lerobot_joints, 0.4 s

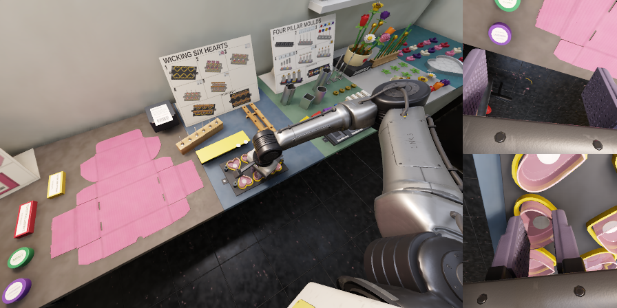R joints 89 65 -115 128 74 -70 -30, 377 -297 822, 0 0 -100, 100 9 0, 25. L joints 100 48 -93 69 95 -97 21, 620 407 1043, 0 0 -100, 0 -100 0, 94. Torso joints 270. Camera 215 -42 1404, 42 -32 -85, -61 -79 0
{"right_j1.pos": 89.3, "right_j2.pos": 65.0, "right_j3.pos": -114.7, "right_j4.pos": 127.7, "right_j5.pos": 73.6, "right_j6.pos": -70.2, "right_j7.pos": -29.6, "right_grip.pos": 27, "left_j1.pos": 100.1, "left_j2.pos": 48.5, "left_j3.pos": -92.6, "left_j4.pos": 69.4, "left_j5.pos": 94.5, "left_j6.pos": -97.0, "left_j7.pos": 21.1, "left_grip.pos": 100, "t1.pos": 269.5}

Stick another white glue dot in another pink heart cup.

{"right_j1.pos": 91.3, "right_j2.pos": 65.8, "right_j3.pos": -113.4, "right_j4.pos": 128.4, "right_j5.pos": 76.2, "right_j6.pos": -72.2, "right_j7.pos": -30.5, "right_grip.pos": 27, "left_j1.pos": 100.1, "left_j2.pos": 48.5, "left_j3.pos": -92.6, "left_j4.pos": 69.4, "left_j5.pos": 94.5, "left_j6.pos": -97.0, "left_j7.pos": 21.1, "left_grip.pos": 100, "t1.pos": 269.5}
